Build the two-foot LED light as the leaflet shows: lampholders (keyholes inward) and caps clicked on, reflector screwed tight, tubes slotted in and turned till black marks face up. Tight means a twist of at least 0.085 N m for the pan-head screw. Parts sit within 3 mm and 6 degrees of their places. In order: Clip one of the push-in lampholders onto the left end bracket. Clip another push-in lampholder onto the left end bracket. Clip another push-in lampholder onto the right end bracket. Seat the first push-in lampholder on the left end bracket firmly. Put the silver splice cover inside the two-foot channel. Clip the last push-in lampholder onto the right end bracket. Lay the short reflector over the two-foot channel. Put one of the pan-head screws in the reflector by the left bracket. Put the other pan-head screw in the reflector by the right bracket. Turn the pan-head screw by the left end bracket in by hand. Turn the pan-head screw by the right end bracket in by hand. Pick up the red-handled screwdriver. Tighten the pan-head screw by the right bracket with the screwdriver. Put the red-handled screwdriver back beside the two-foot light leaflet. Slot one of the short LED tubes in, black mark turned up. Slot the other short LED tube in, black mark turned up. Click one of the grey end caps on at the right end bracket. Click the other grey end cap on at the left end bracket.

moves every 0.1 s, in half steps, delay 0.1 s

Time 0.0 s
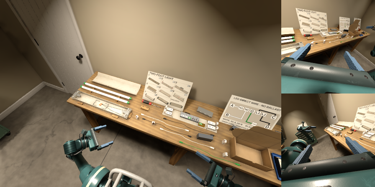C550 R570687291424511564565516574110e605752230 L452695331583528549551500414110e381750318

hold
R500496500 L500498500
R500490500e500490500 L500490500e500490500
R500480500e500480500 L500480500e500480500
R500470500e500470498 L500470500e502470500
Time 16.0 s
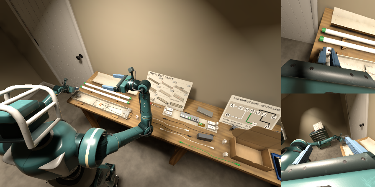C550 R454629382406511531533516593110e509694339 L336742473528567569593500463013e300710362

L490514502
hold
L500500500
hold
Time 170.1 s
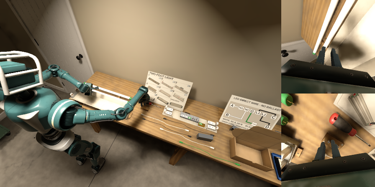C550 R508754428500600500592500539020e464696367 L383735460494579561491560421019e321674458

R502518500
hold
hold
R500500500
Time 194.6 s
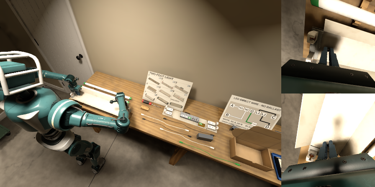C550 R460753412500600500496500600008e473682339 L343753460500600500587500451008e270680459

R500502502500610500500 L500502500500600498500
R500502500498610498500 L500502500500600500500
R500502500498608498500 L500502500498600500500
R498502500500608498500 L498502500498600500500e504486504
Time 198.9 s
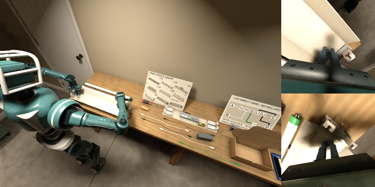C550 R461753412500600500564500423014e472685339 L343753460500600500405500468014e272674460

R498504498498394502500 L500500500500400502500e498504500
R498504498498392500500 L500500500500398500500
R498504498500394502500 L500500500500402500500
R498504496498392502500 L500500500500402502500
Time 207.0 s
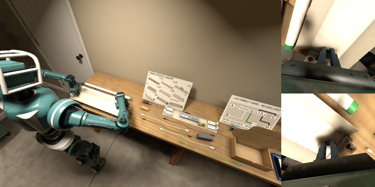C550 R461753412500600500582500557014e473683339 L343753460500600499514499401014e270680459

R496506502500390502500 L500500502502400502500
R492506502500392502500 L502502500500400500500
R492506502498392502500e502494506 L500502500500400500500e496510496
R494506500498392502500e502494508 L500500500500400500500
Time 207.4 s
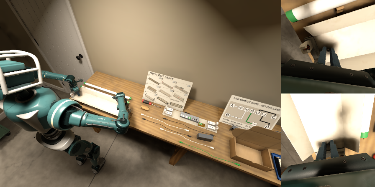C550 R461753412500600501517499599014e473682339 L343753460500600500577500436014e270683458

R496506500498392504500 L500500502500400502500
R494506498498410504500 L500500500500418502500
R496506496498452502500 L500500500500456500500
hold
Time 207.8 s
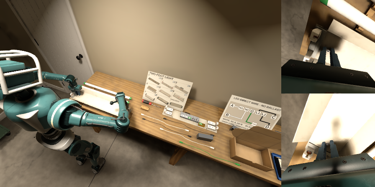C550 R461753412500600501452499587014e473681340 L343753460500600500600500494014e269685457

R496506498498498500500
R496506498498500500486 L500500500500500500486
hold
hold
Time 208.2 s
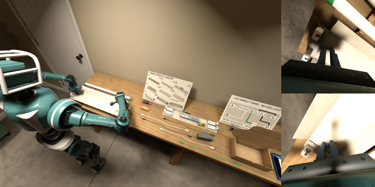C550 R461753412501600500450500586010e473681340 L342753460500600500600500496009e269685457

hold
R494508500500520502500 L502500500500520500500
R494508500500560502500 L502502500500558500500
R494508500500594500500 L502502500500588500500
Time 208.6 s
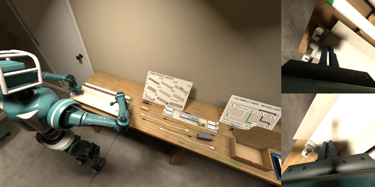C550 R461753412501600500459500591008e473681339 L343753460500600500599500486008e269685457

R494508500500608500500 L500502500500600498500
R494508502500610500500 L500502500500600498500e504482506
R494508502500610500500 L500502500500598500500
R494508502500610500500 L500502500498600500500
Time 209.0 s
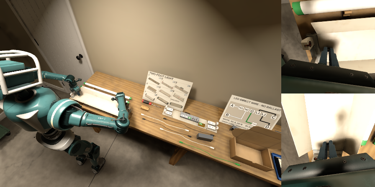C550 R461753412500600500532500595008e473682339 L343753460500600500565500424008e270681458

R496508502500610500500 L500502500498602500500
R496508504500608500500 L500502500500600498500
R496508504500608500500 L500502500500598498500
R496508504500610498500e500504504 L498502500498600500500
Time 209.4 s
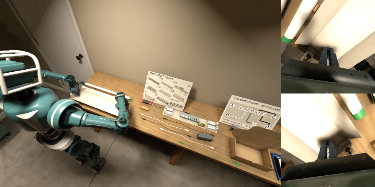C550 R461753411500600500590500544008e472684339 L343753460500600500497500400008e271679459

R498508504500610498500 L498502502498600500500e506482506
R498508504500612500500 L498502502500600500500
R498508504500610500500 L498502502500598500500
R498508504500610498500 L500502502500600500500
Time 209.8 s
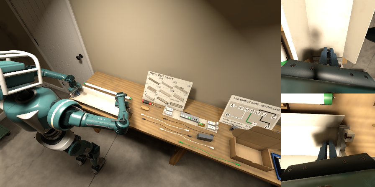C550 R460753411499600500594501467008e472684338 L343753460500600500431500428008e272676460

R498508504500610498500 L500502502500598500500
R500508504500610498500 L500502502500600500500
R500508502500610498500 L500502502500600500500e506484504
R500508502498610500500 L500502502498600500500
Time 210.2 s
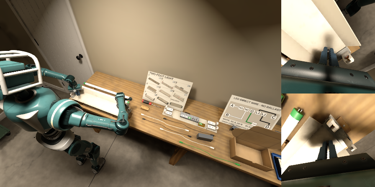C550 R460753412500600500543500410008e472686338 L343753460500600500400500493008e273674461

R500508502498610500500 L500502502498598500500
R500508502500610498500 L500502502500600498500
R500508502500610498500 L500502502500600498500
R500510502498610498500 L500502502500600498500
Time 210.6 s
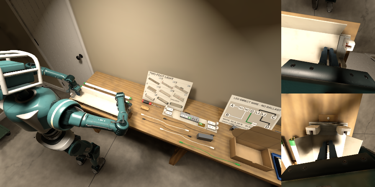C550 R460753412500600501467501406008e471687338 L343754460500600500421500561008e273671461

R500510500498610500500 L500502502500600500500e510482504
R500510500498590500500 L500502502500580500500
R500510500498550500500 L500502502500542500500
hold
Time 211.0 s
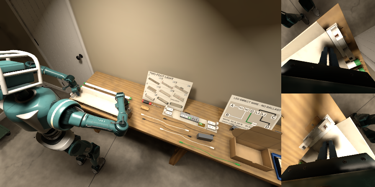C550 R460753412500600501415500447008e471689338 L343754460500600500472500596008e274669462

hold
R500502502500500500500
hold
hold
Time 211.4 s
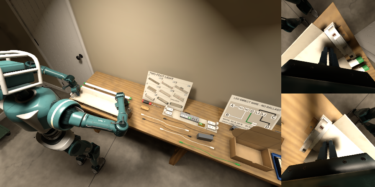C550 R460753412500600501414500449008e471689337 L343754460500600500474500597008e274669462

L502502502500500500500
R500500500500500500500
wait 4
R500500500500500500510 L500502502500500500510
R500500500500500500506 L500502502500500500506
